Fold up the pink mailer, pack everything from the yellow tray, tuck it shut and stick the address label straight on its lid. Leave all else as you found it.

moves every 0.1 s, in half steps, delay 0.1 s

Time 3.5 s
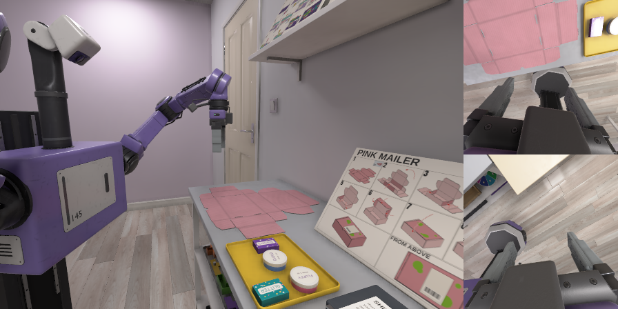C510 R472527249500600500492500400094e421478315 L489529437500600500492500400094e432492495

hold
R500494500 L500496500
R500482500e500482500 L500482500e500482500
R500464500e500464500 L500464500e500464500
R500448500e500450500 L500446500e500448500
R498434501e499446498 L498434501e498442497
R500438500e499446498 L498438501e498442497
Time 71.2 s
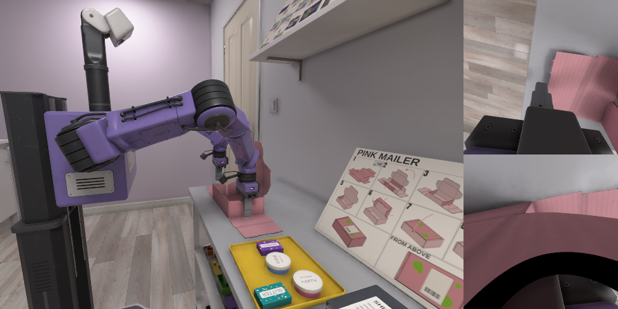C510 R514591442500600500533500405007e490495373 L482584533495599513532514406000e415493548

R498520504 L512538481472500489500
L514502473472500489500
L510480478469500489500
R499520503 L510468475461500487500
L513466468455500485500
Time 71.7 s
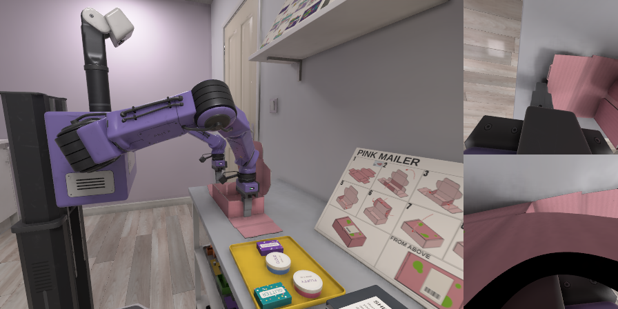C510 R514591442501600500533500405007e490495373 L483588530504599490533490406000e408501554

L515472460453500485500
L516480457455502485500
L514490465469502489500
L510498482
L507500493494500499500
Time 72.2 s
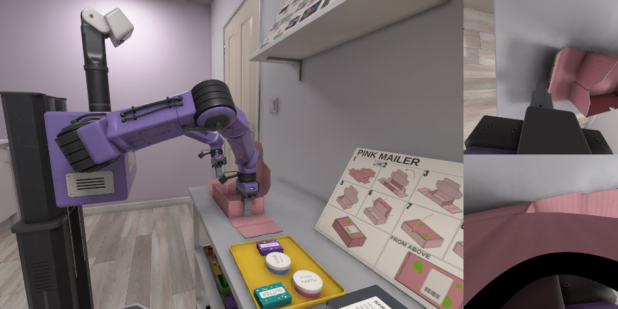C510 R514591442501600500533500406007e490496373 L485583524513592463530461413000e400506557

hold
hold
hold
L508484483494500499500
L515464467490500499500e500498500
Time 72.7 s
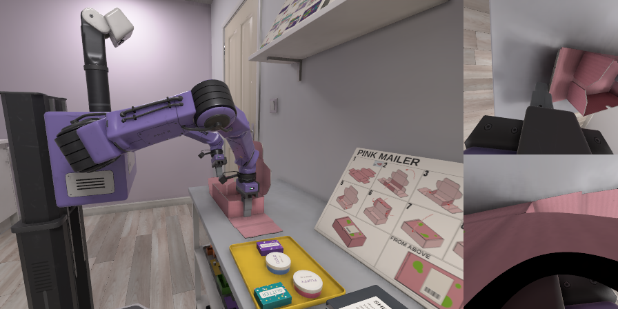C510 R514591442500600500533500405007e490496373 L486583523514591462530459414000e400506557

L521444451497500499500
L523440443508500505500
L527440434521500508500
L529446425528500511500
L532458419532500510500
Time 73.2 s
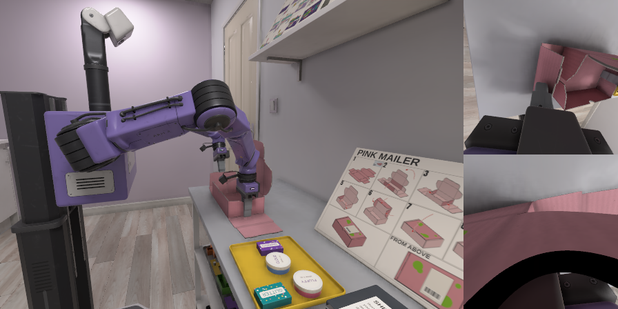C510 R514591442500600502532502405007e490496372 L489573514513592463530461413000e404501555

L533472413534500512500e588438433
L534488415531500511500
L533500418531500511500
L530514427528500511500
L523524443527500509500
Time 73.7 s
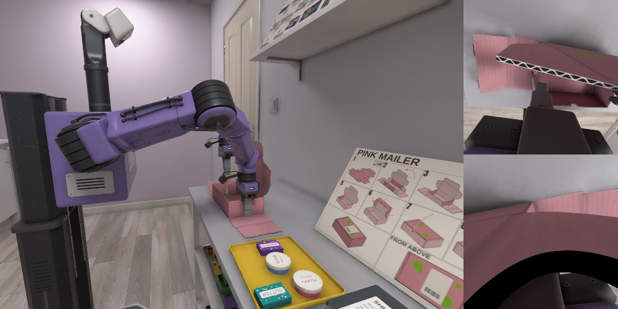C510 R514591442500600500533500405007e490495373 L496567494504599488533487406000e422489542

L513528475520500506500
L503528505512500504527
L495524529e497510511
L490520537500500500540e484514527
L494526528485500495529
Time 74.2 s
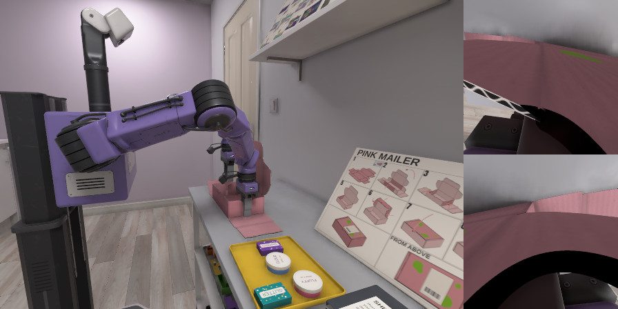C510 R514591442500600500533500405007e490495373 L497572492500600500533500406041e430486532

L499532513473500491500
L507532496470500490500
L508524486479500492487
L506518491492500498500
L500518504501500502482
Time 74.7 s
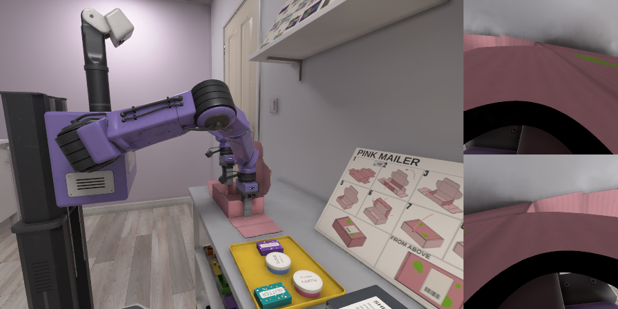C510 R514591442500600500533500405007e490495373 L496577492506599485532484407043e426492540

L498518515504500502500
L496518519
L498518515501500502483
hold
hold
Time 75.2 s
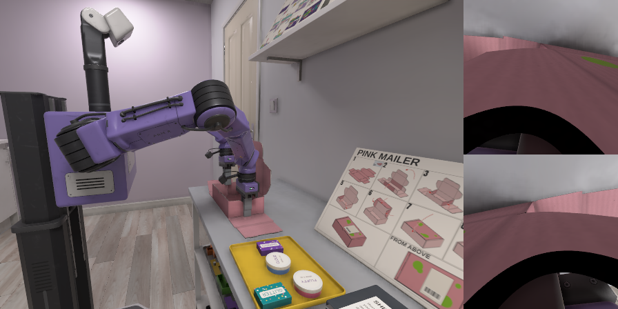C510 R514591443500600500533500405007e490496373 L496578494505599486532485407005e425492540

L501516502500500500500
L502518503508500502500
L500522504522500510500
L500524504528500511500e537484458
L502524503522500510500e530494469
L500522504
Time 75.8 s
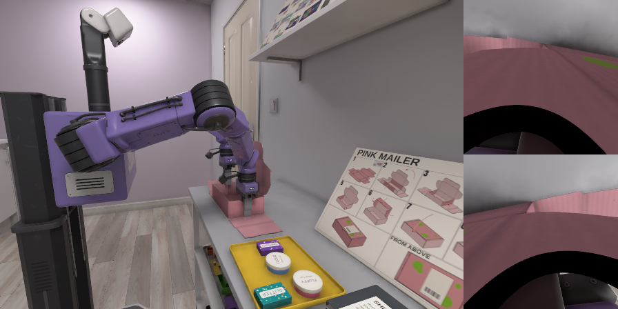C510 R514591443500600500533500405007e490496373 L496578495502600495533495406006e429490536

hold
hold
hold
L500510504
L500500504500500500540
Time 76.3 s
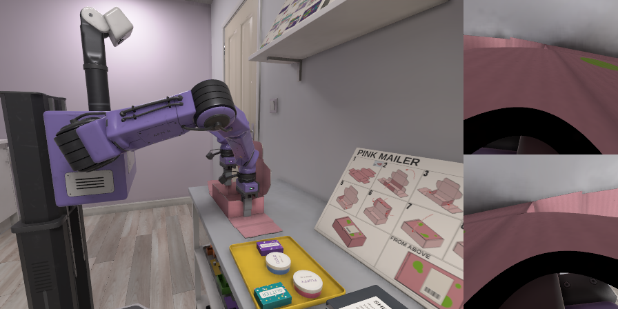C510 R514591443500600500533500405007e491496373 L496578495500600500533500405006e430490535

L500498504
hold
L503498501
L503504501
L502528503
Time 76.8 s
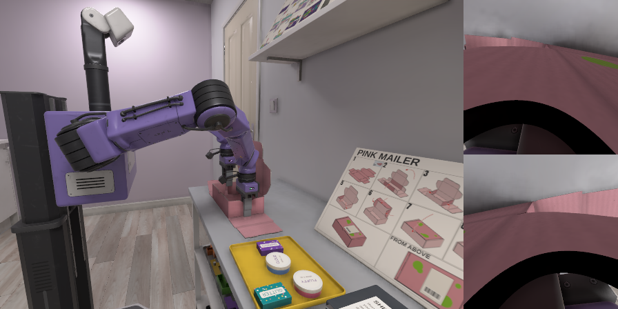C510 R514591443500600500533500405007e490495373 L495577495501600500533500405046e429489535

L502556503
R498516501 L502570503e518534498
R498512501 L504568500e519536497
R498510501 L503554498
R498506501 L502538496
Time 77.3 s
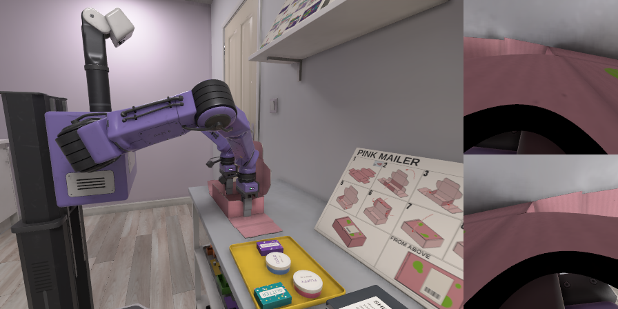C510 R514591443500600500533500405007e490495373 L495588495500600500533500405046e432493535

hold
hold
L501506502
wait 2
R498502501 L498504501
R498498501
hold
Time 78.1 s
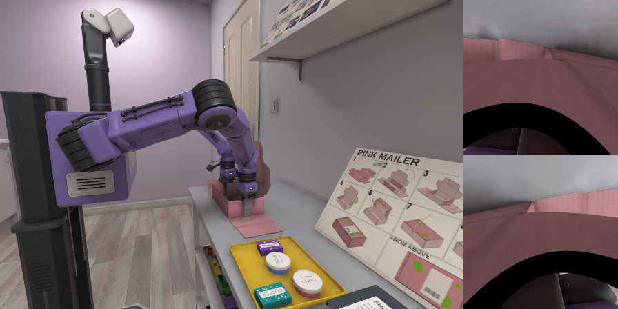C510 R514591443500600500533500405007e490495373 L495591495500600500533500405046e433495534

R500496500
hold
R501498502 L498506501500498500460
L498506501500498500460
L498506501501500502473
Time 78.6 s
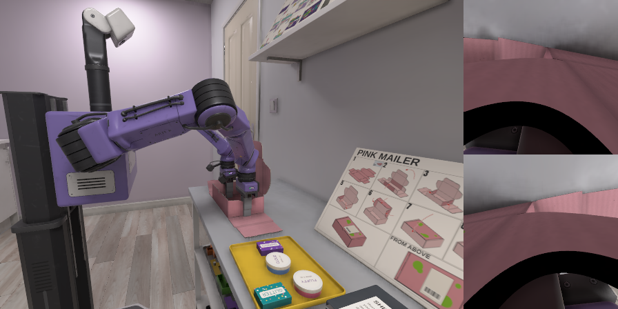C510 R513591443500600500532500405007e490495373 L495591495501600500533500405027e433495534

hold
L500510500
L498516501500500500500
L498520501
L498522501
hold
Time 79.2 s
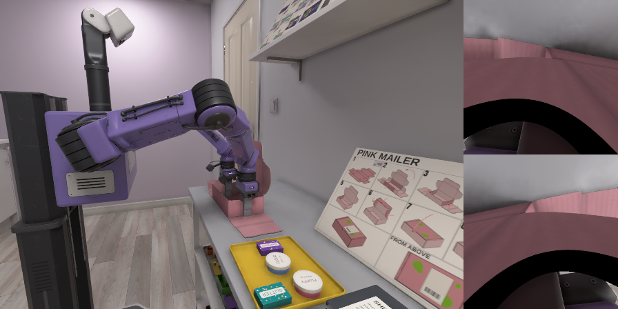C510 R513591443500600500532500405007e490495373 L495591495501600500533500405007e433495534

hold
R501500502500500500519
hold
hold
hold
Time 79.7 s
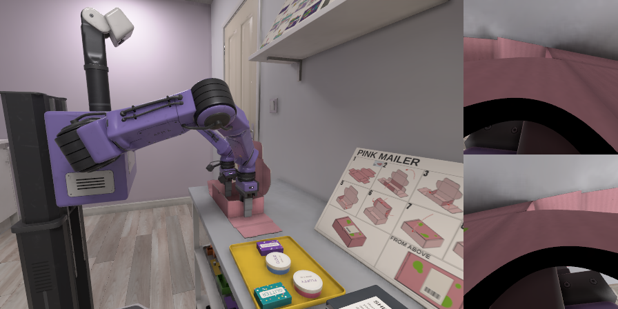C510 R513590443500600500532500405026e490495373 L495591495501600500533500406007e433495534

R503500501
R504492500
R504478500e498494489
R504454500
R504430495
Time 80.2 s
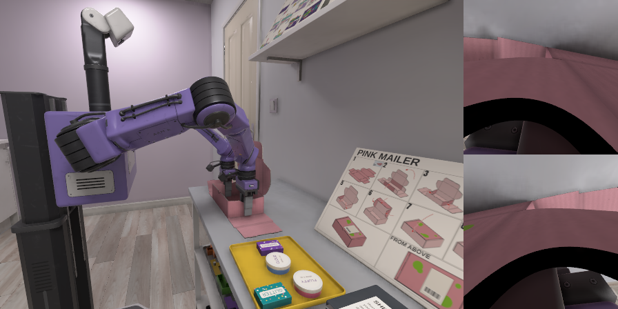C510 R513588442500600500532500405026e490494373 L495591495501600500533500406007e433495534

R503412479
R505406455e478454438
R509432421e479472414
R517468395499500503495
R529502380
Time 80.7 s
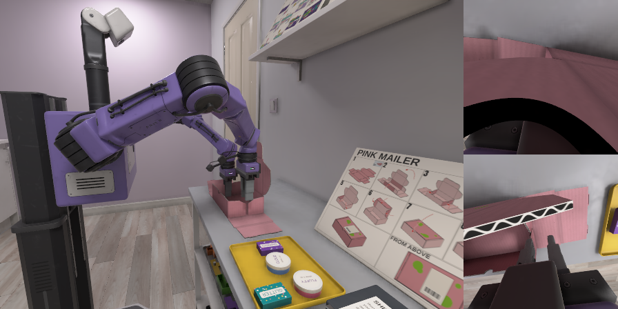C510 R514571433501600500532500405026e486486363 L495591495501600500533500406007e434495534

R542522379498500501485e483522405
R553534382e485534415
R559546390498500501474e489540429
R553568415e498544456
R542586443e510548482
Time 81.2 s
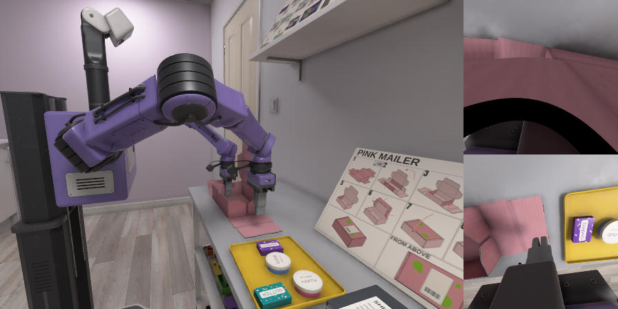C510 R523576409500600501532501405000e482490343 L495591495501600500533500406007e433495534

R527574471e511534498
hold
hold
hold
hold
hold
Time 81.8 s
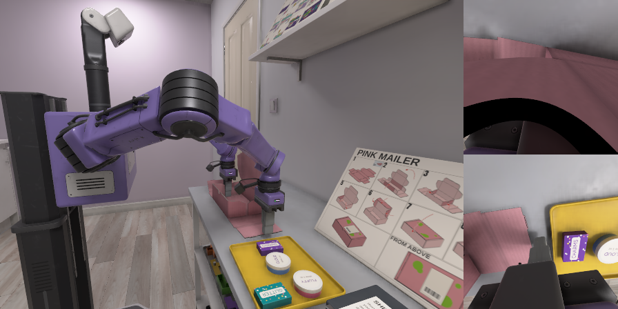C510 R527587403500600500532500405000e484497341 L495591495501600500533500406007e433495534

hold
R502502503
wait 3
R501522506
R499538510
R496538519
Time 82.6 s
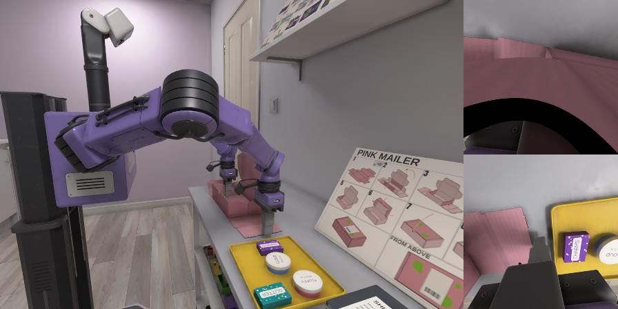C510 R527588404500600500532500405000e484497341 L495591495501600500533500406007e433495534

R493524526
R494510528
R495504522
R496500519
R495496518
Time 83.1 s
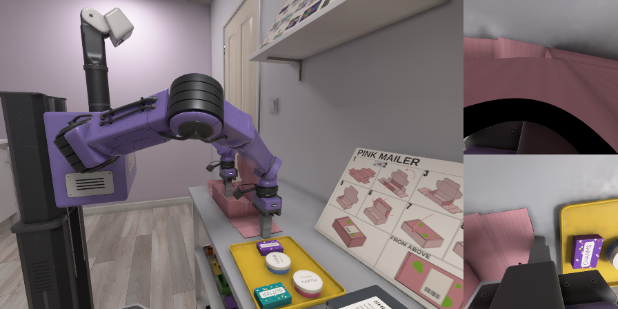C510 R526592406501600499532499405000e486497345 L495591495501600500533500406007e433495534

R496484519497500499500
R495470522491498496500e501482516
R494460525480498494500
R493458526470500490500
R493462526463500486500
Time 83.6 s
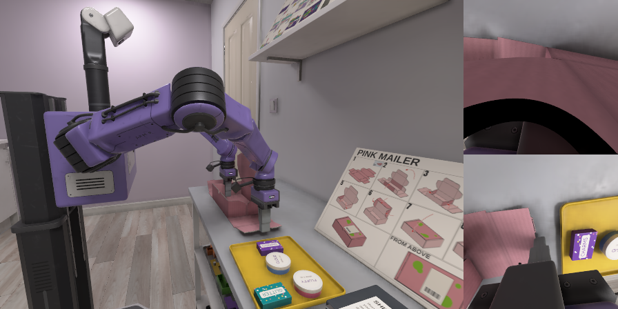C510 R526587408504599490533489406000e486494349 L495591495500600501533500406007e433495534

R492464529460500485500
R491468531460500485500e498464598
R491472531466500488500
R498478515491500496500
R504488495519500507500
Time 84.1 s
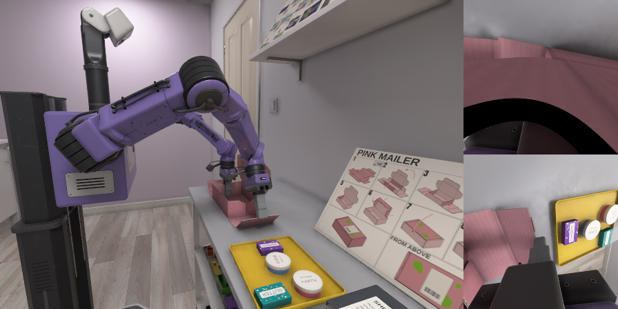C510 R524579411513592463530461413000e486485368 L495591495501600500533500406007e433495534

R515512467537500514500
R521536451546500516500
R519564455546500516500e498566381
R512580471543500516500e499574404
R503566501536500513500e502562442
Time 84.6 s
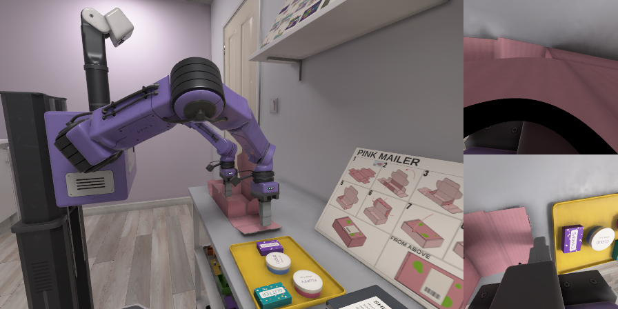C510 R526584405505599487533486407000e485490351 L495591495501600500533500406007e433495534

R496538524528500511500e501538471
R493502530527500509500e494522471
R493480526532500510500
R493468526539500513500
R490466532543500516500
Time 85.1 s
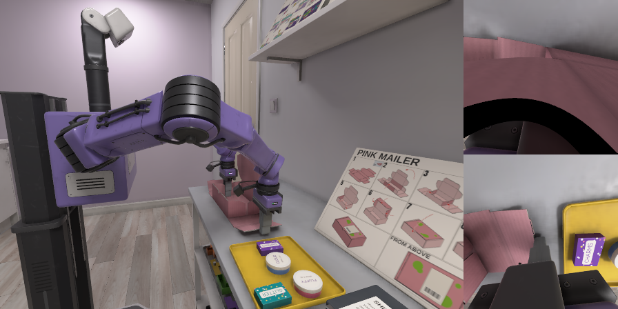C510 R526589408498600507533507406000e485499341 L495591495501600500533500406007e433495534

R488470541544500517500
R487478543544500517500
R489490535532500513500
hold
R499502510
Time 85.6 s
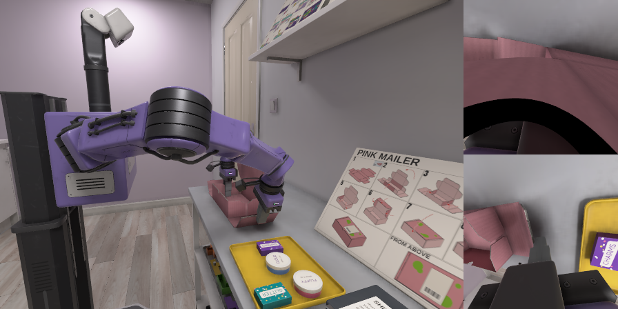C510 R523583414488592536530538413000e481504333 L495591495501600500533500405007e433495534

hold
hold
hold
R496482519506500501500
R489462535509500504500
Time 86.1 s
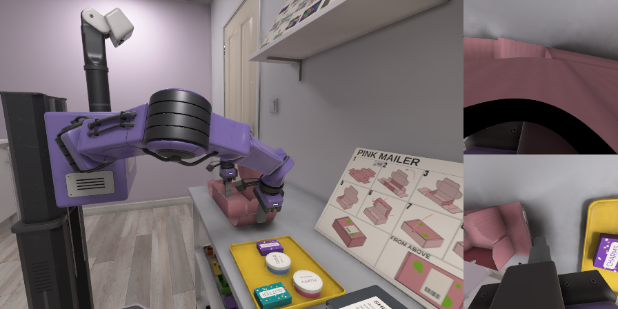C510 R523583415487591539530541414000e481504333 L495591495501600500533500406007e433495534

R484444550501500502500e504480514
R481440559489500497500
R477442569477500493500
R475448577470500490500
R473460585468500490500
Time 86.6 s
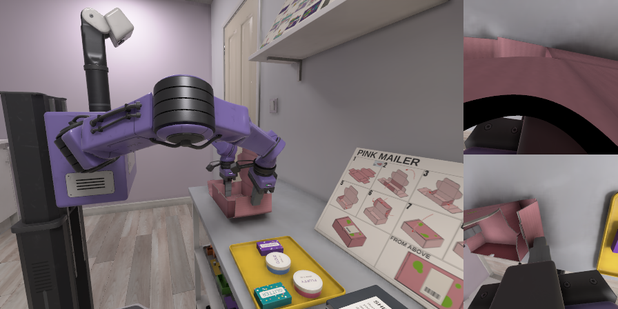C510 R519571426488593535530537412000e482499337 L495591495501600500533500406007e433495534

R471474589466500488500e518438616
R471488589468500490500e514450621
R473502585470500490500e508462622
R477516576472500489500e503474618
R482526561473500491500
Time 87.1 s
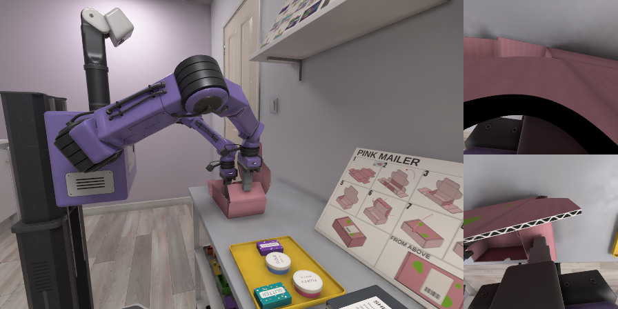C510 R513566443496599512532513406000e486486360 L495591495501600500533500406007e433495534

R493530530479500492500
R503530498488500496527
R514526473494500499500
R517522463500500500540
R514526473513500506529
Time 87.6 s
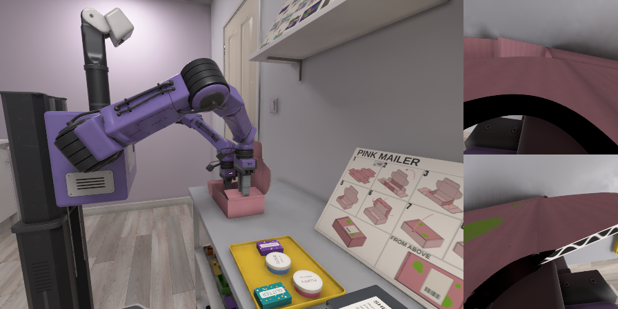C510 R512571446500600501532500405041e486485374 L495591495501600500533500406007e433495534

R508532490527500509500
R501532506528500511500e516542450
R498526515521500508487
R499522510508500505500
R503520498498500501482
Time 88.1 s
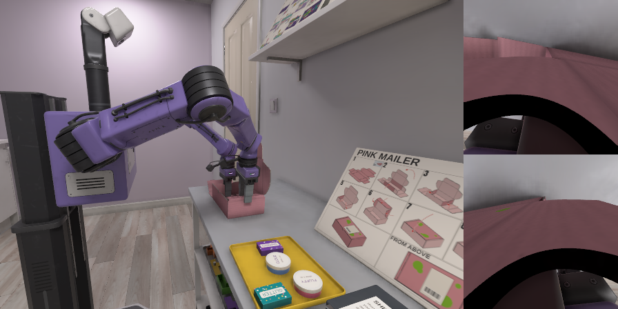C510 R512576445496599515532515406043e488490364 L495591495501600500533500406007e433495534

R509520487
R509518487497500499490
R506514491497500499490
R504510495500500500490
R503508498500500500491
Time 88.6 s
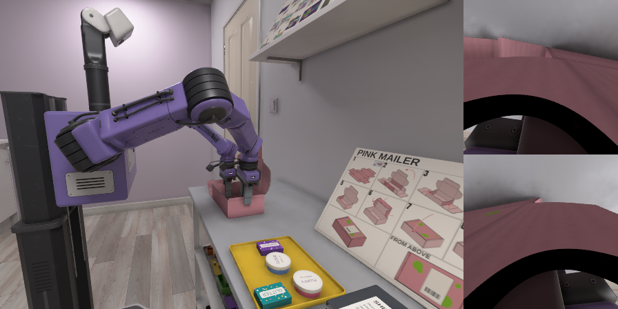C510 R513579443496599514532514406015e489491364 L495591495501600500533500406007e433495534

R503508498497500499500
R505510497483500496500
R505514497471500492500
R505514497473500491500
hold
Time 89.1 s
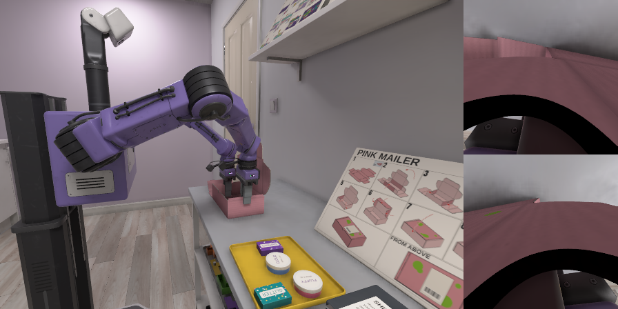C510 R513579443499600505532505406014e488490368 L495591495501600500533500406007e433495534

R505514497493500497490
hold
hold
hold
hold
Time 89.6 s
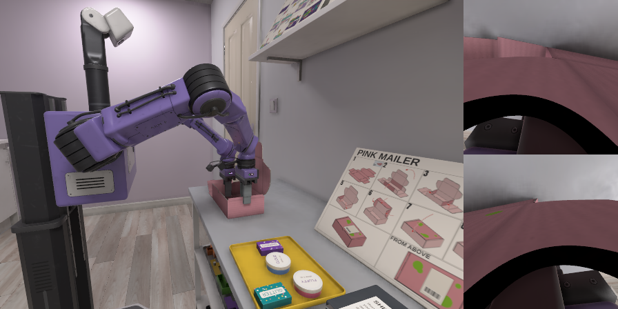C510 R513579443501600501533501405013e488488372 L495591495501600500533500406007e434495534

hold
hold
R503510498
R504508500498500501510
hold
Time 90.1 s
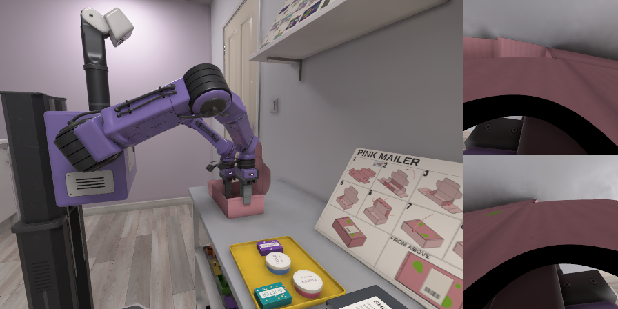C510 R513579443501600501533501405013e488488372 L495591495501600500533500406007e434495534

hold
R504504500
R503502501501500502500
R502500503513500506500e505514471
R500496507528500511500
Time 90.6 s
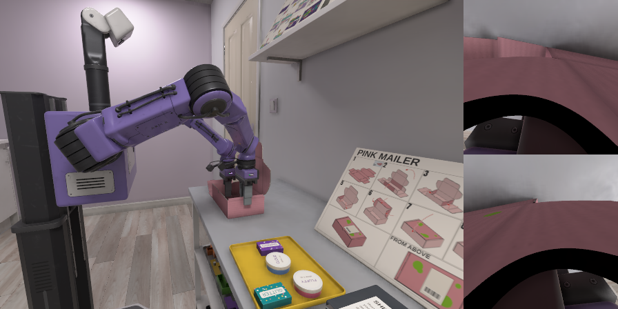C510 R513579443500600501533501405023e488488372 L495591495501600500533500406007e433495534

R501496506540500515500
R501498506543500516503
R504502502531500511500
R505506497
hold
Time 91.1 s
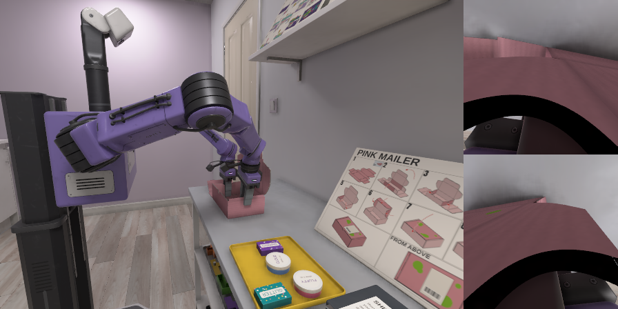C510 R513578444492597525532526409028e489494359 L495591495501600500533500406007e433495534

hold
hold
R503506498500500500481
hold
hold
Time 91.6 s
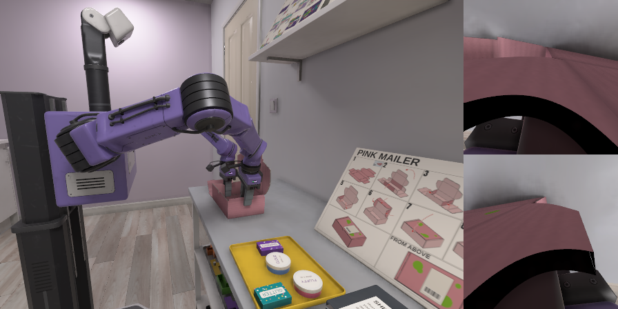C510 R513579444491596527532529410017e489495357 L495591495501600500533500406007e433495534

hold
R503504501496500500500
R504506500485500495500
R504508500470500490500e501476554
R504510500458500486500e498470577
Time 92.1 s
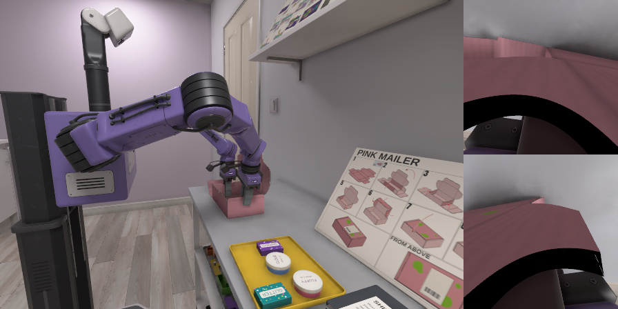C510 R513579443493597523532524408014e489494358 L495591495501600500533500406007e433495534

R505512497457500484500
R506512499469500489500
R506512499482500495492
hold
R504510500
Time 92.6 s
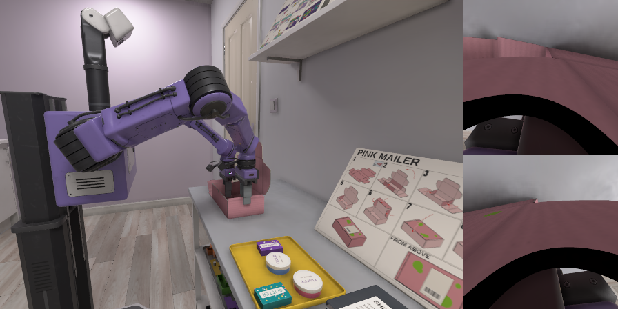C510 R513579443500600501533501405012e488489371 L495591495501600500533500406007e434495534

hold
hold
hold
hold
R504508500
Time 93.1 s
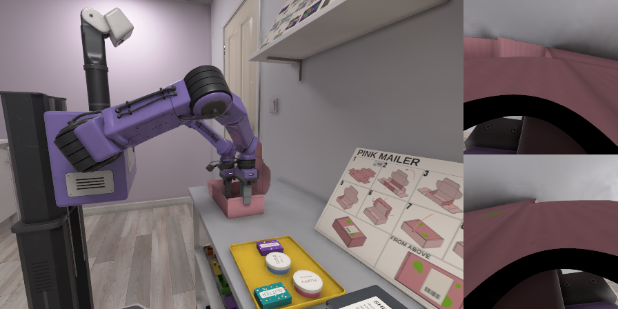C510 R513579443500600500533500405012e488489372 L495591495501600500533500406007e433495534

R504506500500500500511
R504504500
hold
hold
R506502501501500502500
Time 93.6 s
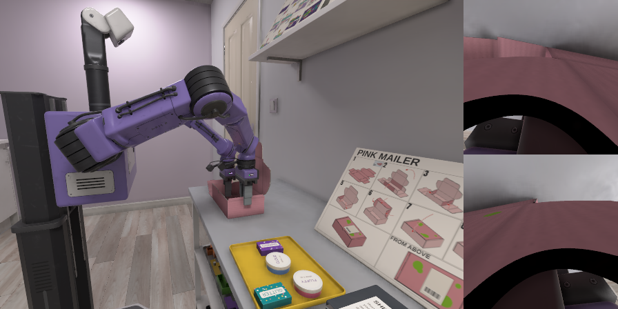C510 R513579443500600500533500405023e488489372 L495591495501600500533500406007e433495534

R503500505513500506500
R503496508528500511500
R501496509540500515500
R501498506543500516503
R504502502532500510500
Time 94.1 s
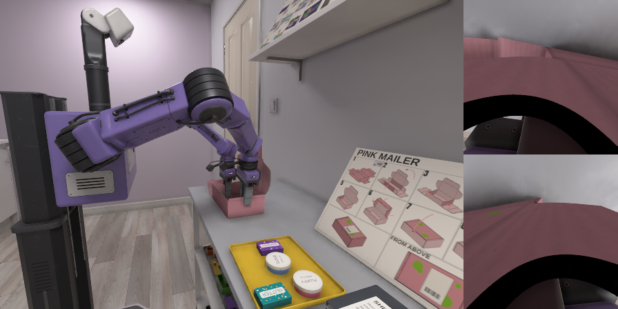C510 R513579444494599516532517407024e489491365 L495591495501600500533500406007e433495534

R505506497518500505500
hold
hold
hold
R503506498498500501473
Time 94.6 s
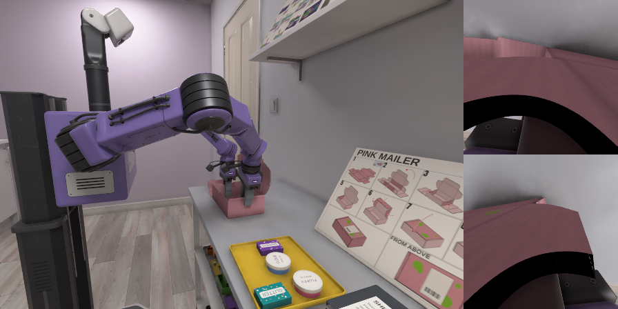C510 R513578444491596527532529410027e489495357 L495591495501600500533500406007e433495534

hold
hold
hold
R503504501497500499500
R503506501485500495500e502492525
